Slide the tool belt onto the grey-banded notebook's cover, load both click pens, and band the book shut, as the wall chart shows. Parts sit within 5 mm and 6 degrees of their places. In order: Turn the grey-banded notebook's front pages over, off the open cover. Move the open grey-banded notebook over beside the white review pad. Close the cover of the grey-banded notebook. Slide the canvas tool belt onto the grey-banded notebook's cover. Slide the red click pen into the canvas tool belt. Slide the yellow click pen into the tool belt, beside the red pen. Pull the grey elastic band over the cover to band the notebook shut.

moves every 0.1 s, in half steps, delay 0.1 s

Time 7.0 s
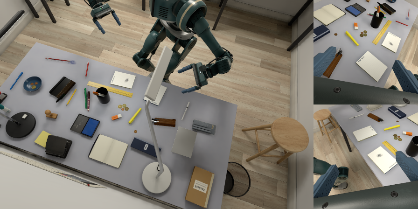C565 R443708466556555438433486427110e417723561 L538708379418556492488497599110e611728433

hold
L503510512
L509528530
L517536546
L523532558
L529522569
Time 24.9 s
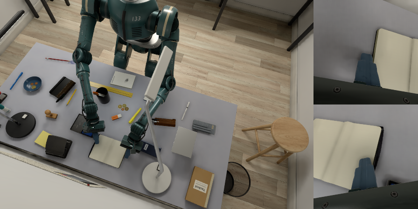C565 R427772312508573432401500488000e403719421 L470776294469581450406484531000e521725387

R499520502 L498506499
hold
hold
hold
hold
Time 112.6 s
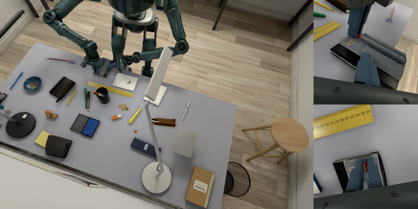C565 R411771431495599486405500531015e351711483 L427771442409538486485501599000e548729456

hold
hold
R499498497
R499486497
R498470499
R497452503
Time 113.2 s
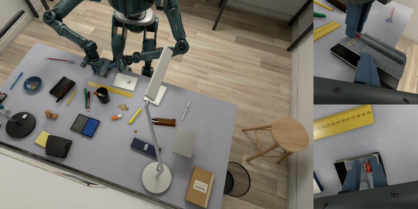C565 R411769431495599486405500531020e351711483 L427771441409538486485501599000e548729456

R494444504501502498500e490468498
R489462495503520499500
R483482484504542500500
R480492476504560500500
R477492473503570499500
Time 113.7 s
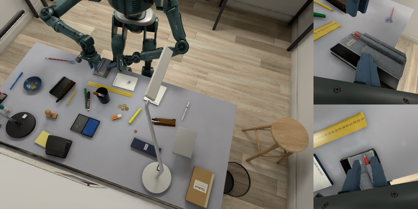C565 R408758430494599488411500546020e350705482 L427771442409538486485501599000e548730456

R475494472503576499500
R472492468503580497500
R471492466503582497500
R470492463501582498500
R469494461501582498500
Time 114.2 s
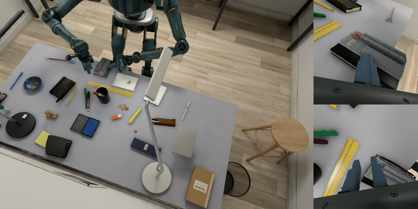C565 R401756422491600497465500594020e353706479 L427771441409538486485501599000e548730456

R467494460501582498500
R467494460501584498500
R468496458498582499500
R468500458498582499500e512492488
R468500458498584499500e515494485
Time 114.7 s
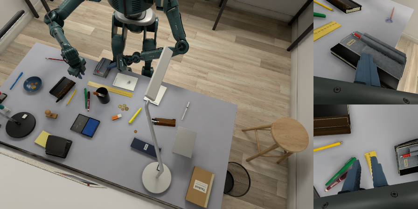C565 R393754411494600503542500591020e357707475 L427771441409538486485501599000e548730456

R470502459496584498500e515496485
R471502461496582498500e517502486
R471502461496582498500e517500486
R472504464498582499500
R476502466497578501500
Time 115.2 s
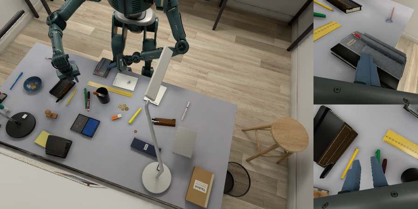C565 R385754401499600503594500533020e362706471 L427771441409538486485501599000e548729456

R478502469497572501500
R481502474497562501500
R482502477497552501500
R489502485497528501500
R496502494
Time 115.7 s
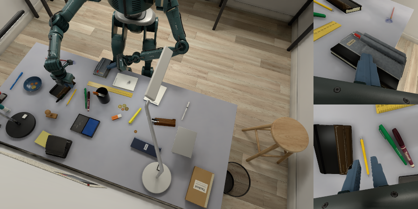C565 R379754393501600501595500470020e367705467 L427771442409538486485501599000e548730456

hold
R498502499500500500500
R498508499
R497534501
R497562501500498500500
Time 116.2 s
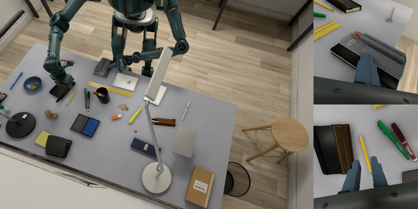C565 R378754393500600500594500466020e367705467 L427771442409538486485501599000e548730456

R497574501500496500500
R497572501500496500500
R497556501
R497540501
R498530499
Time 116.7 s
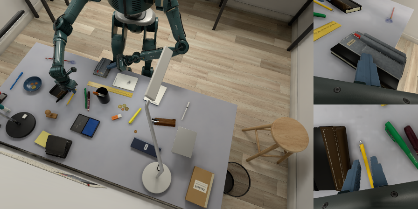C565 R378771393500600500595500469020e369712468 L427771441409538486485501599000e548730456

R500524500
R498514499
R498506499
hold
R501502498502500501486
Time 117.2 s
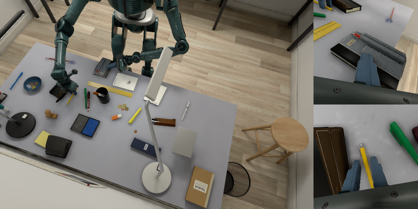C565 R378776393500600500595500469020e370714468 L427771441409538486485501599000e548729456

hold
hold
hold
hold
hold
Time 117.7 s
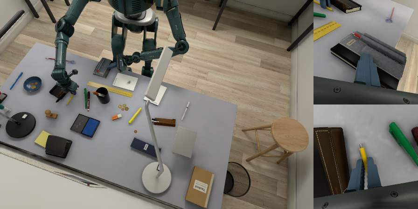C565 R378776393500600500595500469007e371714468 L427771441409538486485501599000e548729456

R498502499500500500497
hold
hold
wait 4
R501478498e488486502
R501456498
